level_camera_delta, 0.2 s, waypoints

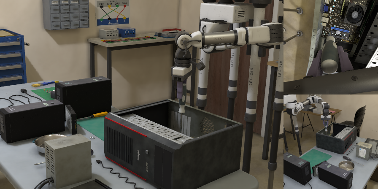R 170 482 1658, 0 100 2, -41 2 -91, 31. Base. Camera 731, 0 28 96, 100 -1 0

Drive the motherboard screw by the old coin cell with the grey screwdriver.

R502510497500500500491 B500500500
